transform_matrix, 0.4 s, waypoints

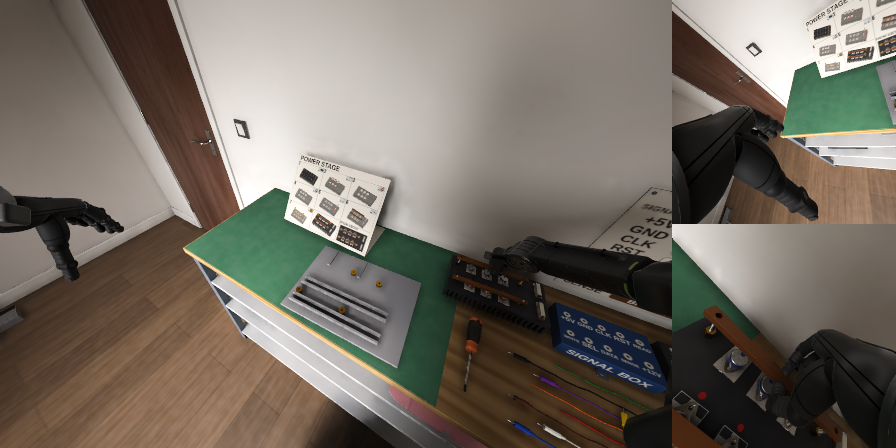R 524 -571 76, -1 -1 -100, 85 -52 -1, 4, tips 17 27 90, 16 48 91, 5 38 53, -9 36 47, -18 35 43. L 425 331 404, 0 0 -100, -100 0 0, 81, tips 13 10 103, 18 -89 104, 3 -90 105, -11 -90 102, -24 -88 86. Base. Camera 137 -12 661, 75 -10 -65, -13 -99 0
right matrix: 0.521 0.853 -0.012 0.524 0.853 -0.521 -0.009 -0.571 -0.013 -0.005 -1.000 0.076; gripper: 0.004; thumb: 0.017 0.027 0.090; index: 0.016 0.048 0.091; middle: 0.005 0.038 0.053; ring: -0.009 0.036 0.047; little: -0.018 0.035 0.043
left matrix: 0.000 -1.000 -0.003 0.425 -1.000 0.000 0.000 0.331 0.000 0.003 -1.000 0.404; gripper: 0.081; thumb: 0.013 0.010 0.103; index: 0.018 -0.089 0.104; middle: 0.003 -0.090 0.105; ring: -0.011 -0.090 0.102; little: -0.024 -0.088 0.086
base: 0.000 0.000 0.000

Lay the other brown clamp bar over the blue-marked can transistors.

right matrix: 0.519 0.855 -0.010 0.525 0.855 -0.519 -0.011 -0.572 -0.014 -0.003 -1.000 0.075; gripper: 0.000; thumb: 0.015 0.038 0.085; index: 0.018 0.038 0.085
left matrix: 0.000 -1.000 -0.002 0.425 -1.000 0.000 0.000 0.331 0.000 0.002 -1.000 0.404
